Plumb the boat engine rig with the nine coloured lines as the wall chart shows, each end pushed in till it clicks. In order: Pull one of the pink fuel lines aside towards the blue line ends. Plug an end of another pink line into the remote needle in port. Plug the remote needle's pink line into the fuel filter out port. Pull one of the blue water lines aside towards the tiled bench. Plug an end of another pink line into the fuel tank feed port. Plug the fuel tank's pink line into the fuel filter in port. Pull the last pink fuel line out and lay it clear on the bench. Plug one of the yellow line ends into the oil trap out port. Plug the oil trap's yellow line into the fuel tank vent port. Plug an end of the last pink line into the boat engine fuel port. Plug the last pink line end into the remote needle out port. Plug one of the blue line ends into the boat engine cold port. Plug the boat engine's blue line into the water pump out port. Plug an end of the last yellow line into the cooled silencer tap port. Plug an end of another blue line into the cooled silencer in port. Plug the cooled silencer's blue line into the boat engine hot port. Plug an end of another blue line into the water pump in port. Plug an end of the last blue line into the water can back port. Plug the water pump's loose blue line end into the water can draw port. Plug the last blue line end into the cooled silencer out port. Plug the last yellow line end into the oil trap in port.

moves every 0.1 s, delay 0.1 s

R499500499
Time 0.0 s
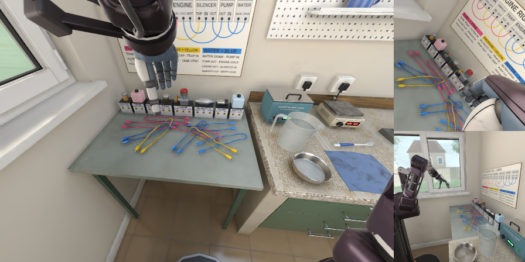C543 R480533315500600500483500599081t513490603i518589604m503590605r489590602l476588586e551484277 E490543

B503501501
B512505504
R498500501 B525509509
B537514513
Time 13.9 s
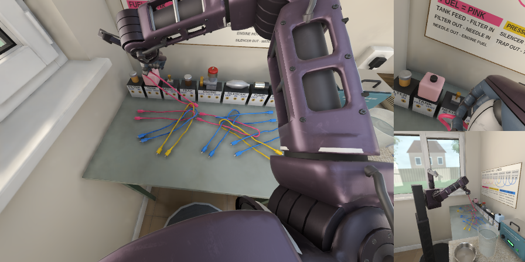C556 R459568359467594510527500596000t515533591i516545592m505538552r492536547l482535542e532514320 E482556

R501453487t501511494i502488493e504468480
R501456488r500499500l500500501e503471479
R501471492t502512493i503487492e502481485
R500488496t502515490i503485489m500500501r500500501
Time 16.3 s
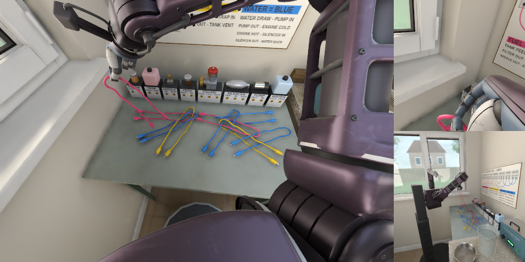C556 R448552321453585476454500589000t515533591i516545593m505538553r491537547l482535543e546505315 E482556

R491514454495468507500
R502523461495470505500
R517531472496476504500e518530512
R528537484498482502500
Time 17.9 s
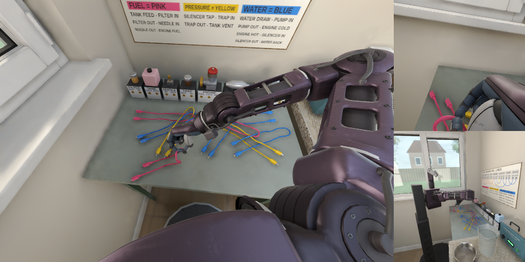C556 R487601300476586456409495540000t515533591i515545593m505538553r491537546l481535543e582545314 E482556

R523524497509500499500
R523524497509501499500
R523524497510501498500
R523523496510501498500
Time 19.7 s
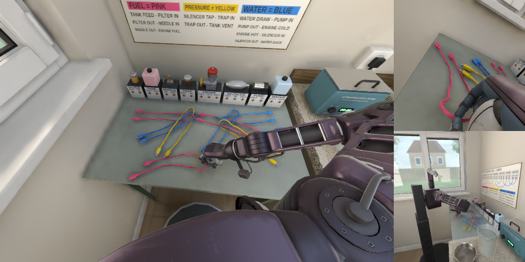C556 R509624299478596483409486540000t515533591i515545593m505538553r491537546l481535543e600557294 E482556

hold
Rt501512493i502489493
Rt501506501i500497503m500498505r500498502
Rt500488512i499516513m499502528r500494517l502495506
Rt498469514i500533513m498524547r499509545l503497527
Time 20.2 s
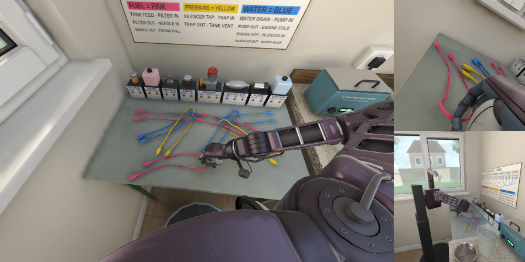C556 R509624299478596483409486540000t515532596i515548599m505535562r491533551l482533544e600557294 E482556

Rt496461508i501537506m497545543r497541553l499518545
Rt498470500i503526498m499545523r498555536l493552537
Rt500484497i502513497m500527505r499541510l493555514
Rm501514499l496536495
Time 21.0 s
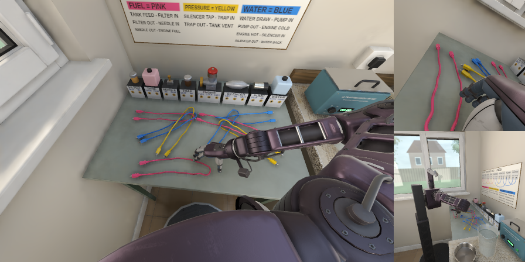C556 R509622299481596479409491541081t513490603i517589604m503590605r489590602l477587586e599555296 E482556

R498467500481499488500
R499470499483500489500l500499501
R499481498489500494500
R499493498l500501500
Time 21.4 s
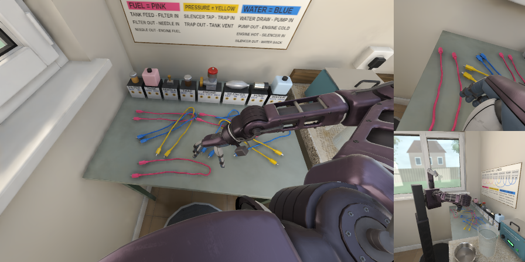C556 R510611298494591459409511540081t513490603i517589604m503590605r489590602l476587586e597548300 E482556

hold
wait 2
Rm500491501r500497500
Ri498500500m500471495r500479499l501490504
Ri496500500m501454476r501451484l503465503
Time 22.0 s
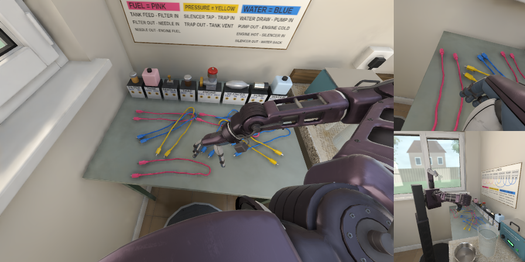C556 R509610298493591459409512540081t513490603i517589604m503588605r489589602l477587586e597548300 E482556

Rm502460464r502451462l506449483
Rm501479468r502470458l504460462
Rm501494484r501492474l503484465
Ri499500500m500498494l500499480
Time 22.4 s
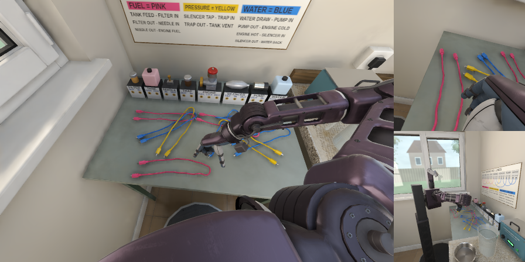C556 R509610298493591459409512540061t513490603i513589604m505537568r491534563l482532563e597548300 E482556

R499500499500500499500m500499495
R494500504500503500500t500507501i500493501r500500496l500500497
R479503519501510500500t500510498i500489497
R464505534501517501500t500512493i500488492
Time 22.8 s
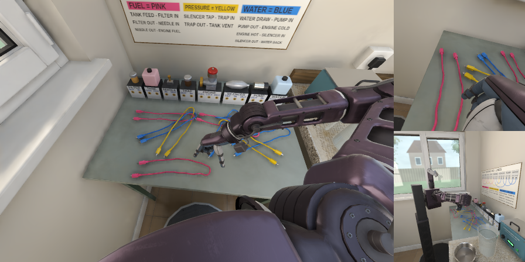C556 R509610298493591459409512541057t513492604i513587605m505536563r491533558l482533551e596548301 E482556

R455506540501521502500t500512488i500488487
R454505542501522503500t500512489i500489490
R455504541502523502500t501512493i501490495
R455503541502523502500t501510497i501490499
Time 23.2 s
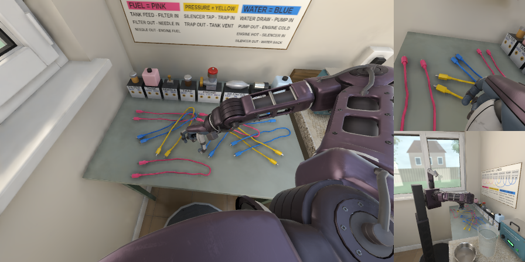C556 R491613315480591463425510565029t513510592i513567592m505536562r491533555l482533550e580551315 E482556

R454502541503523502500t501510499i501488500
R454501542503522502500t500509500i501489500
R454500541503522501500i501495500e455513518
R456501540502522501500t500505500i500496500e453511515
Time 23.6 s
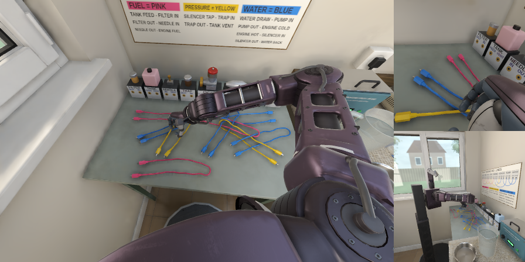C556 R475614330470591472445507583012t514521591i514555592m505536562r491533555l482533550e567556322 E482556

R458502538503521501500t500500499i500498499e453509512
R461503535503520501500t501502497i502491496m500500499r500501499l501500499
R464505531503518501500t500502500i500499500m500501500r500501500
R467506529502517501500t501501500i500500501
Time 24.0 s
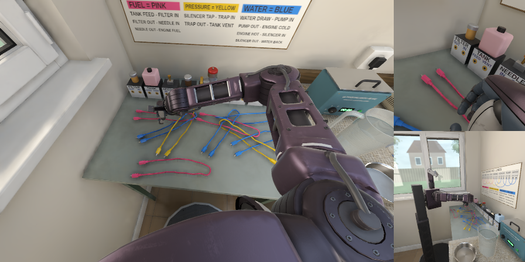C556 R456614347462591485473504596004t514526589i516548590m505536561r491534555l482533550e544560327 E482556

R470507527502515500500t501509497i501494497m500500499r500500499l500500499
R472508525502514500500t500501500i499502500m500500501r500500501l500500501
R473507523502513500500i499503501m500500501r500500501l500500501
R474508523502513500500
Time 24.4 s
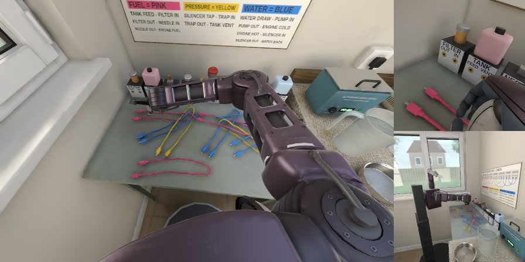C556 R445617358459591495492502600000t515530589i516548590m505537562r491534555l482533550e528564327 E482556

R474508522502513500500
R476507520502512500500
R485504511
R495501504501503500500
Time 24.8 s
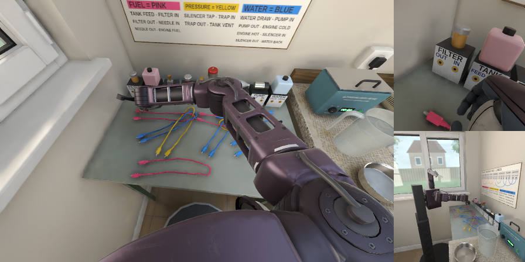C556 R435621367459591503508501600003t514528590i515551591m505537562r491534556l482533550e514566323 E482556

hold
hold
R500500499
hold
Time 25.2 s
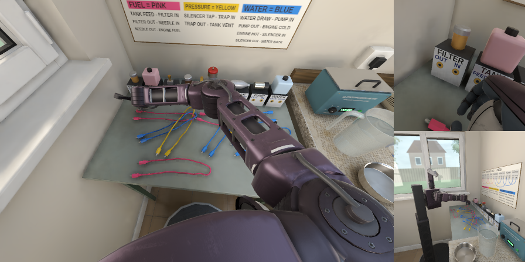C556 R435621368459591504510500600003t514528590i515551591m505537562r491534556l482533550e514566323 E482556

hold
hold
R500500499
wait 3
R495504499500488499500t500497500i500503500
R491510500500475499500
R489513501500468500500
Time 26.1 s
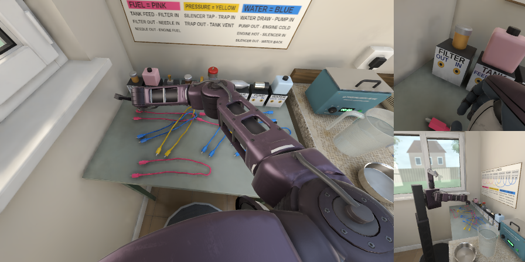C556 R434621367459591502505500600004t514527590i515551591m505537562r491534556l482533550e514567323 E482556

R489513501500469500500
R490513500500475500500
R492514500501482500500
R496515500501490501500
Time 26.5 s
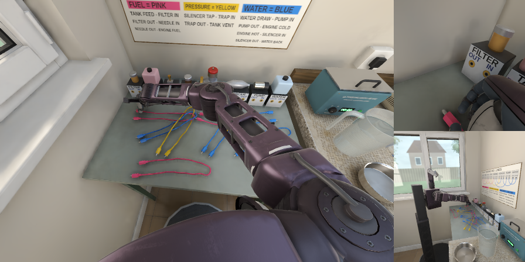C556 R430628367463592484462501593008t514525590i515553591m505537562r491534556l482533550e511570321 E482556

R498513499
R500508499500499500500
R500503499
Rt499500501i499500501
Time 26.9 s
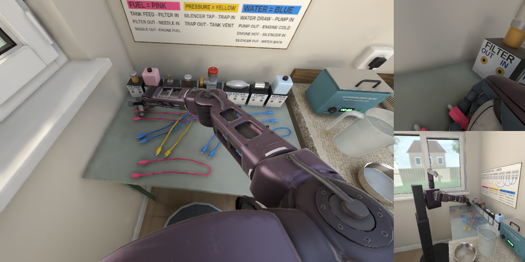C556 R429631368463591482457500590008t515525590i515554591m505537562r491534556l482533550e510572320 E482556

hold
hold
Rt500508497i501493497m500500499r500500499l500500499
Rt502516493i503485492m500500497r500500497l501500498
R500503499t502522488i504480487
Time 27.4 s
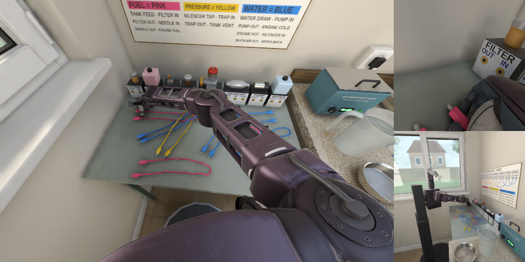C556 R429632368463591482456500590003t515528589i515550590m505537561r491534555l482533549e510572320 E482556

Rt502519490i503484490m500500497r500500498l501500498
Rt502519490i503483490m500500497r500500498l501500498
R500502499i503483489r500500498
Rm500500497r500500498l500500498
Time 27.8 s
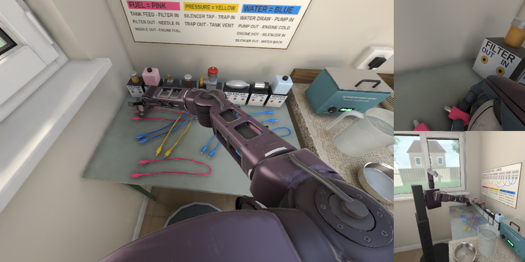C556 R429632368463591482457500590001t514530588i516550590m505537558r492534552l483533547e509572320 E482556

Rr500500498l500500498
hold
Rm500500498r500500498l500500498
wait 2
R500500499t504517490m500501499r500501499l500501499
R500496499
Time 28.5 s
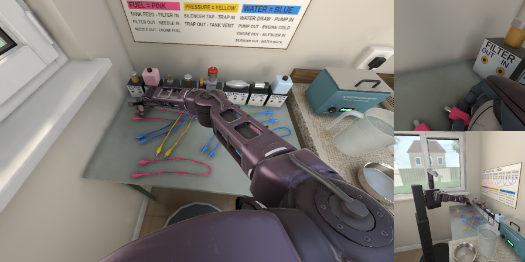C556 R429632368463591482456500590001t514530588i516550590m505537553r492534549l482533544e510572320 E482556

R500489499
R500481499t503515492i503483489r500501499l500501499
R500474499t502511495i502487492m500500499
R499469499t502506498i501491496r500501498
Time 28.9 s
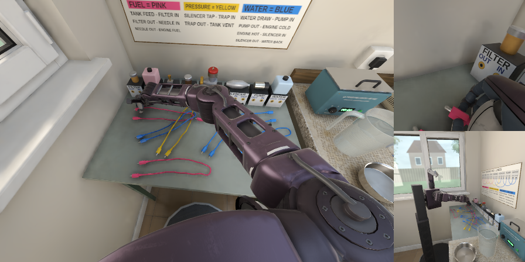C556 R429627368464591482457500590001t514530588i516550591m505538553r492535548l482534543e511570321 E482556

R499473499i500492496l500501500
R500485499r499501499
R500495498
Rt502510496i502491496
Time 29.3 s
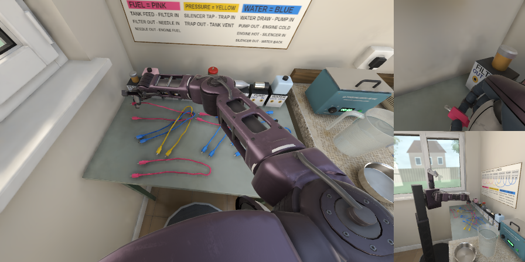C556 R429618368463591482457500590003t515529590i515550591m505538552r491536546l481535542e514564324 E482556

hold
R500497499500502500500
R503484500496513498500
R506470501492525497500
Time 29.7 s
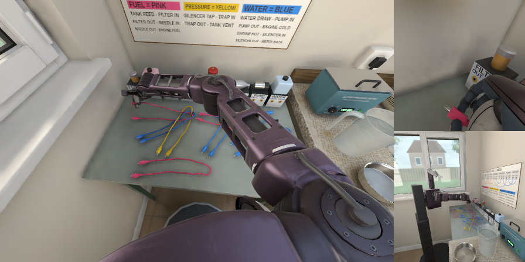C556 R429617368463591483462502593002t515529590i516550591m505538552r491536546l481535543e514562324 E482556

R508461501489532497500t502511494i501489494
R510461501488534498500t502513493i501487493
R512467502488534499500t503516491i503485491
R514475503488534500500t503518490i502484490
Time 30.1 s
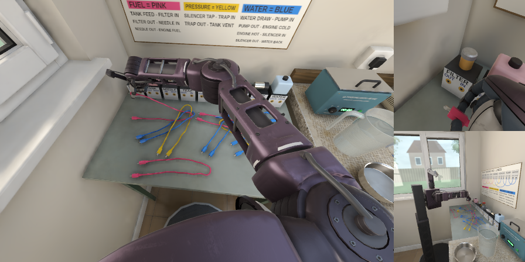C556 R433602369458590486507518598001t515529590i518549591m505538552r491536546l481535543e513552325 E482556

R518484505488534502500t504519488i502482487
R521492505488533503500t504521487i504481487
R523498506489533505500t504519488i504483488
R524501505489533506500t503517490i503485490
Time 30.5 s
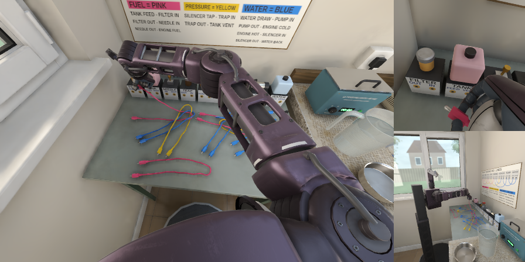C556 R441598372449586493548534581001t515530589i515549591m505538552r491536546l481535543e513549325 E482556

R524505505490534507500t503513494i503488494
R523511505491534508500t502509496i501491496
R520521504493533509500
R519530504494532509500t502510495i502491495e506492502
